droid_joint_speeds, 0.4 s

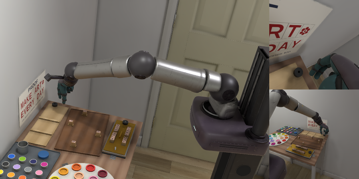R joints -8 77 -46 57 16 38 58, 711 -231 60, -1 0 -100, 35 -94 -1, 31, tips 15 24 125, 23 70 125, 7 70 125, -10 40 66, -22 39 60. Torso joints 728. Base. Camera 533 1216 1005, -9 -86 -51, -99 2 14

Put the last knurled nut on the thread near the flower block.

[0.15, 0.10, 0.12, -0.22, -0.02, -0.08, -0.23, 0.67, 0.000, 0.000, 0.000, 0.000, 0.000, 0.000, 0.000, 0.000, 0.000, 0.000, 0.000, 0.000, 0.000, 0.000, 0.000, 0.000, 0.000, 0.000, 0.000]
